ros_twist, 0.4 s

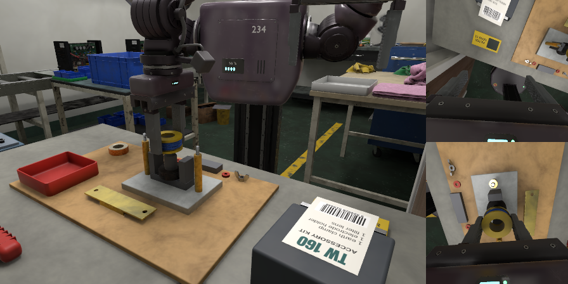R 496 -51 104, 0 0 -100, 97 -22 0, 51. L 451 211 251, 0 0 -100, 0 -100 0, 110. Base. Camera 916 186 288, -88 -32 -36, -34 94 -1

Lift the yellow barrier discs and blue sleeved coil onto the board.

right_twist: {linear: {x: -0.024, y: -0.104, z: 0.073}, angular: {x: 0.00, y: 0.00, z: 0.00}}
right_gripper: {position: 0.042}
left_twist: {linear: {x: 0.000, y: 0.000, z: 0.000}, angular: {x: 0.00, y: 0.00, z: 0.00}}
left_gripper: {position: 0.110}
cmd_vel: {linear: {x: 0.000, y: 0.000}, angular: {z: 0.000}}
